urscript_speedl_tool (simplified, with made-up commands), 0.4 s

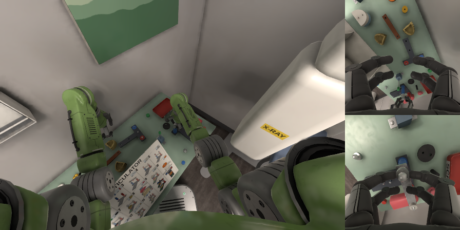R 36 758 435, 0 100 0, -55 0 83, 21, tips 18 -18 131, 18 19 131, -18 15 130, -18 -13 130. L -339 596 308, 0 100 1, -27 0 96, 37, tips 18 26 130, 18 -26 131, -18 -26 130, -18 26 130. Base. Head -7 56. Camera 1660, 0 83 56, 100 0 0

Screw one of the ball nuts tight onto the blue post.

right: speedl(in_tool([0.001, -0.001, 0.008, 0.01, 0.00, 0.18]), a=5)
right: rq_move(209)
right: set_thumb([0.000, 0.000, 0.000])
right: set_index([0.000, 0.000, 0.000])
right: set_middle([0.000, -0.014, 0.001])
right: set_ring([0.000, 0.015, 0.001])
left: speedl(in_tool([0.000, 0.000, 0.000, 0.00, 0.00, 0.00]), a=5)
left: rq_move(181)
left: set_thumb([0.000, 0.000, 0.000])
left: set_index([0.000, 0.000, 0.000])
left: set_middle([0.000, 0.000, 0.000])
left: set_ring([0.000, 0.000, 0.000])
set_base([0.000, 0.000, 0.000])
set_head([0.00, 0.00])
